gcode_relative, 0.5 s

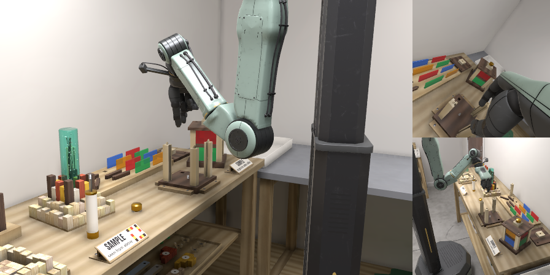R 342 -269 220, -1 -4 -100, -5 -100 4, 20, tips 20 29 148, 20 83 150, 8 52 89, -13 49 80. Base. Camera -4 1083 467, 19 -96 -21, -98 -19 1

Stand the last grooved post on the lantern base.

G91 G1 X102.8 Y21.3 Z3.9 A0.7 B0.0 C20.8 S19.2
